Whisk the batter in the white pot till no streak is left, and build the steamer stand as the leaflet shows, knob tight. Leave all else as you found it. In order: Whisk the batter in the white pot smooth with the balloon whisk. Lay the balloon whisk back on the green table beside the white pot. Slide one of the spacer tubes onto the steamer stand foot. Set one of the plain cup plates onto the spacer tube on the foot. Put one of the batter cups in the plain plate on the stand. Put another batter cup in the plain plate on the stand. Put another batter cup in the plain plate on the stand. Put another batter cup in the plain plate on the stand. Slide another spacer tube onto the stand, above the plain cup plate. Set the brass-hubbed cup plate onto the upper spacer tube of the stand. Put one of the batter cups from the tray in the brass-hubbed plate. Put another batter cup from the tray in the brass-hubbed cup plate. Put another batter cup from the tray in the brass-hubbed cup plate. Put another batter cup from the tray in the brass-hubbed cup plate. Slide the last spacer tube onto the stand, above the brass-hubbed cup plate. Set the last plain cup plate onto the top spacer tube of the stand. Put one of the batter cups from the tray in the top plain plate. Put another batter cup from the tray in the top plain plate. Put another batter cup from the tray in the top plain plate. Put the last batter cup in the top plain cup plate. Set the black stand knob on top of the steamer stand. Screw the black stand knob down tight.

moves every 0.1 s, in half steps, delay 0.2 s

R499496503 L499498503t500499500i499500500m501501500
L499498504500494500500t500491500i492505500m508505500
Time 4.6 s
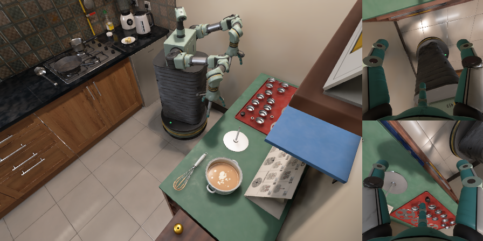C551 R536725456500600500538500593142t500418647i571541647m429541647e556685520 L580712550500600500462500407142t500582647i571459647m429459647e590664619

L502500506500484500500t500488500i490506500m510506500
L507502508500470500500t500489500i490506500m510505500
L510504509500460500500t500492500i491505500m509505500
L512504510500452500500t500494500i490506500m510505500
L512504510500448500500t500495500i490505500m510506500
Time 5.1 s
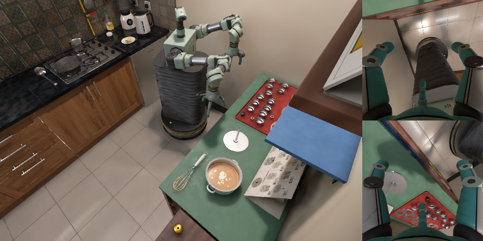C551 R536725456500600500538500593142t500418647i571541647m429541647e556685520 L581712550500600500470500405122t500569647i560466647m440465647e591665619

L512504510500446500500t500495500i490505500m509506500
L512504510500446500500t500493500i490506500m510506500
L513506512499446498500t500492500i496502500m504502500
L513506512499446498500t500492500i496503500m504502500
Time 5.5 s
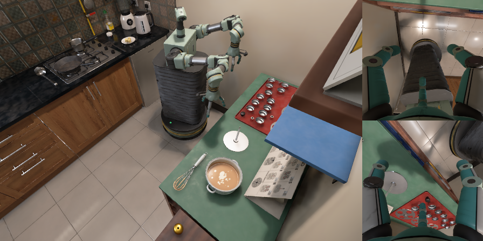C551 R536725456500600500538500593142t500418647i571541647m429541647e556684520 L583713551499600500496500400099t500562647i548472647m452472647e592666620

L513506512500446500500t500492500i497502500m503502500
L512504510500446500500t500502500i498501500m502501500
L512504510500446500500t500496499i489506498m511506498
L514504510500446500500t500498500i499501500m501501500
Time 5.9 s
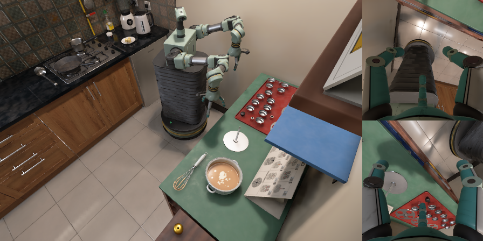C551 R536725456500600500538500593142t500418647i571541647m429541647e556685520 L585714553500600500524500403085t500552647i543475647m457475647e593668622

L513506512500446500500t500496500e510522505
L513506512500446500500t500497500
L513506512500446500500
L512504510499446498500
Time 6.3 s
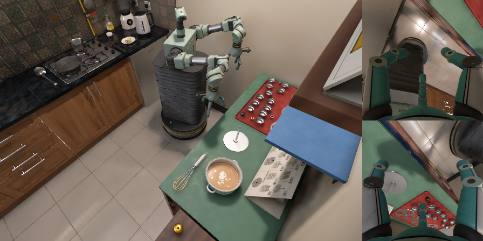C551 R536725456500600500538500593142t500418647i571541647m429541647e556684520 L587715554500600500550500413079t500550647i540477647m460477647e594670623

L512504510499448498500
L512504510500448500500
L513506512500446500500
L515506512500446500500
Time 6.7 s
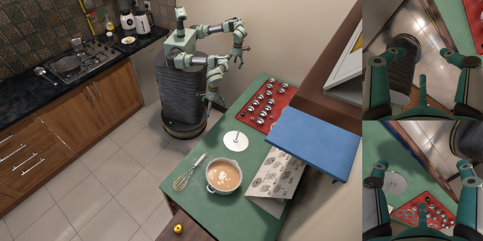C551 R536725456500600500538500593142t500418647i571541647m429541647e556684520 L590716555500600500571500430079t500548647i541476647m459476647e596672624

L515506512500446500500
L515504512500446500500
L512504510500446500500
L512504510500446500500
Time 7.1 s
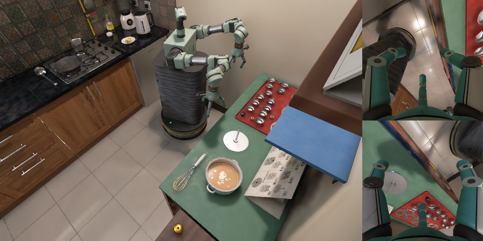C551 R536725456500600500538500593142t500418647i571541647m429541647e556684520 L592718556500600500588500452079t500548647i541476647m459476647e597674625

L512506510499446498500
L512506510499446498500e507526502
L513506512500446500500e507526502
L513504512500446500500
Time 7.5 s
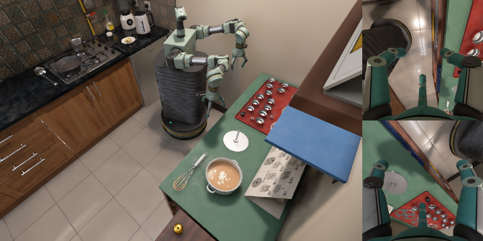C551 R536725456500600500538500593142t500418647i571541647m429541647e556684520 L594719558500600500598500479079t500548647i541476647m459476647e597676626

L515504512500446500500
L512504510498446501500
L512504510498450501500
L510504509500456500500
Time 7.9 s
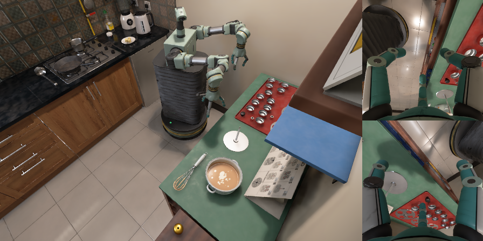C551 R536725456500600500538500593142t500418647i571541647m429541647e556685520 L596720559500600500600500506079t500548647i541476647m459476647e598679627

L507502508500466500500
hold
L501500504
hold
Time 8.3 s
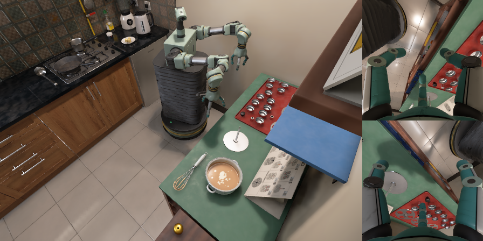C551 R536725456500600500538500593142t500418647i571541647m429541647e556684520 L598721560500600500596500528079t500548647i541476647m459476647e599681628

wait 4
L498496505
L496494506
hold
hold
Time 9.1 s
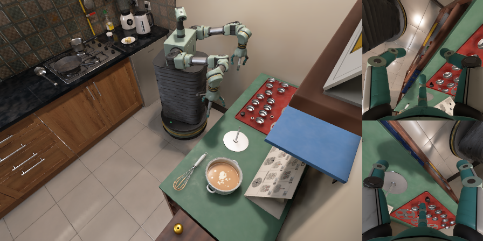C551 R536725456500600500538500593142t500418647i571541647m429541647e556685520 L598721560500600500595500531079t500548647i541476647m459476647e599681628

hold
hold
hold
B501496496
B503489489
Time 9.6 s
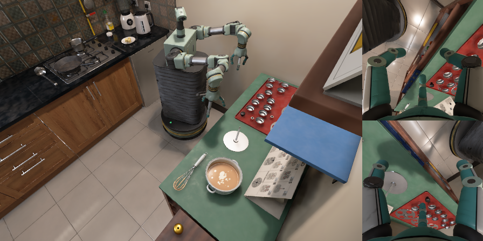C551 R536725456500600500538500593142t500418647i571541647m429541647e556685520 L598720560500600500595500531079t500548647i541476647m459476647e599681628

B505481480
B507473471
B508465463
B510458457
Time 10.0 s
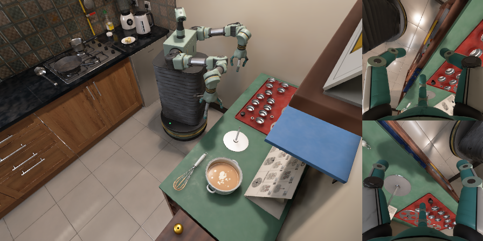C551 R528724448500600500542500591142t500418647i571541647m429541647e551685510 L595720549499600499596501526079t500548647i541476647m459476647e599681616

B511452450
B512446444
L498498501 B513440438
B514436434
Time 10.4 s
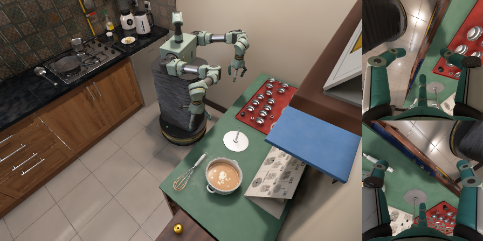C551 R502724424500600500554500584142t500418647i571541647m429541647e533685483 L582720515499600500599501513079t500548647i541476647m459476647e595681581

B514432429
B514429426
B515427424
B516426423
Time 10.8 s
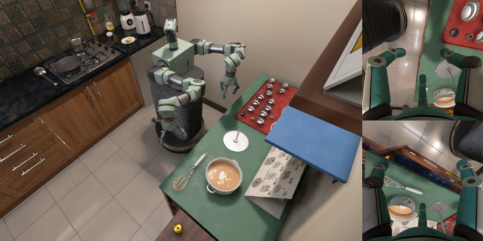C551 R461725397500600500569500572142t500418647i571541647m429541647e502684449 L557721471499600500600501494079t500548647i541476647m459476647e582681534

B515425422
B515425422
B515426424
B515429426
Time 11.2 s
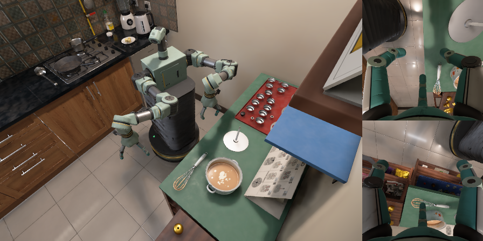C551 R409725377500600500583500555142t500418647i571541647m429541647e461684419 L518721429500600500596500472079t500548647i541476647m459476647e557681484

B514432430
B513436433
B513441439
B512446444
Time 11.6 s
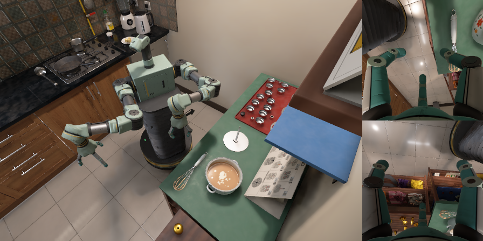C551 R357725369500600500593500538142t500418647i571541647m429541647e418684400 L475721398500600500589500454079t500548647i541476647m459476647e525681445

B511452450
B509458456
B508466464
B507473472
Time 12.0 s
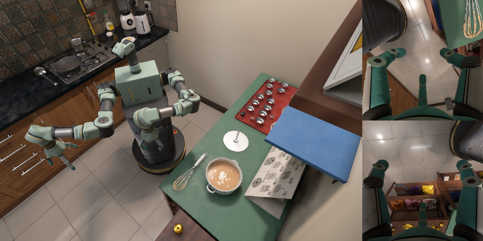C551 R320725369500600500597500524142t500418647i571541647m429541647e384684392 L441721381500600500581500441079t500548647i541476647m459476647e497681421

B505481480
B503489488
hold
hold
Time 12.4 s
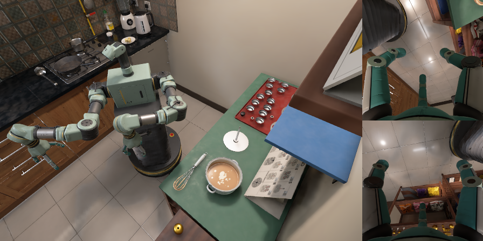C551 R304725371500600500598500518142t500418647i571541647m429541647e370684390 L426721376500600500577500436079t500548647i541476647m459476647e484681411

hold
hold
hold
hold
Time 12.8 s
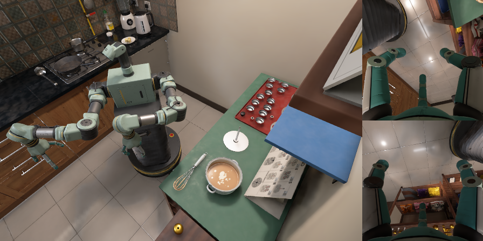C551 R305724372500600500598500518142t500418647i571541647m429541647e369684390 L426720376500600500577500437079t500548647i541476647m459476647e484681411

hold
hold
L532506505
L564514506
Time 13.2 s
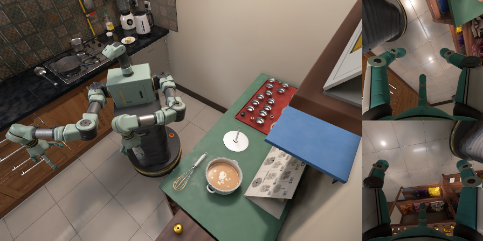C551 R304725372500600500598500518142t500418647i571541647m429541647e369685390 L426721376500600500577500436079t500548647i541476647m459476647e483681411

L603526509
L632532512
L648538514
L655538516
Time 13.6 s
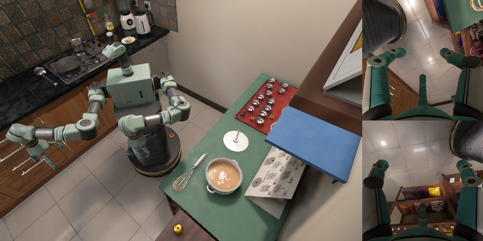C551 R304725372500600500598500518142t500418647i571541647m429541647e369684390 L437724376500600500577500436079t500548647i541476647m459476647e494683414

L657540515
L659540515
L659540515e603530573
L659540515e592532571
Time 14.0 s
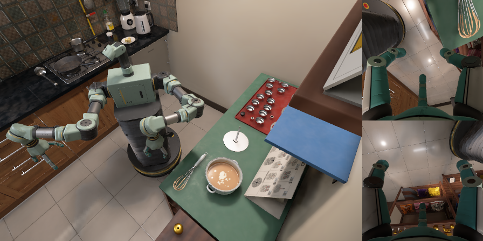C551 R304725372500600500598500518142t500418647i571541647m429541647e369684390 L460730378499600500577501436079t500548647i541476647m459476647e512687423

L657540515
L657540515
L657540515
L655540516
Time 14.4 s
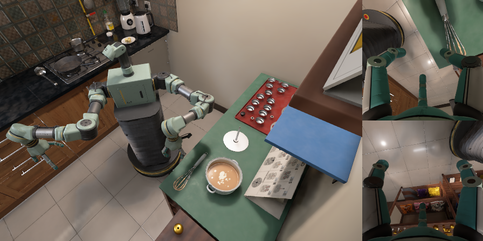C551 R305724372500600500598500518142t500418647i571541647m429541647e369684390 L483736380499600500577501436079t500548647i541476647m459476647e526692435

L641536514
L621530511499500498500
L582518509
L546510504
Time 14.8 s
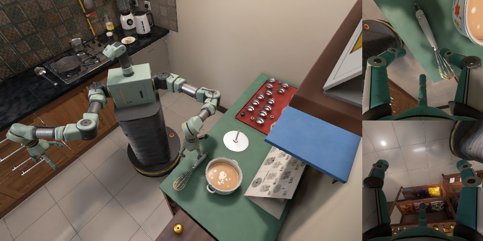C551 R305724372500600500598500518142t500418647i571541647m429541647e369685390 L505742382499600500577501436079t500548647i541476647m459476647e535694445

L518502504
hold
hold
hold
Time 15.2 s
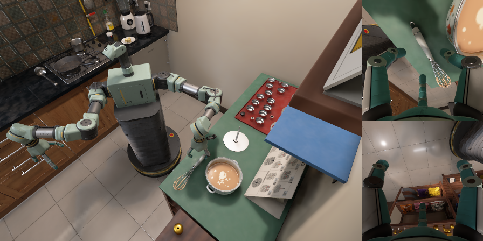C551 R305724372500600500598500518142t500418647i571541647m429541647e369685390 L511744382500600500577500436079t500548647i541476647m459476647e536695447

hold
hold
L496496501
L494496500
hold
L496496501
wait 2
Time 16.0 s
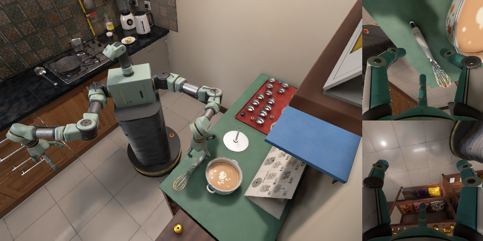C551 R305724372500600500598500518142t500418647i571541647m429541647e369685390 L511743382500600500577500436079t500548647i541476647m459476647e536695447

L501512504492502507500t500492500i496502500m505502500
L501528504483502512500t500488500i492504500m508504500
L504554505475502520500t500495500i497502500m504502500
L506576506472500523500t500494499i490506498m510506498
L505592507477500519500t500497500i497502500m503502500
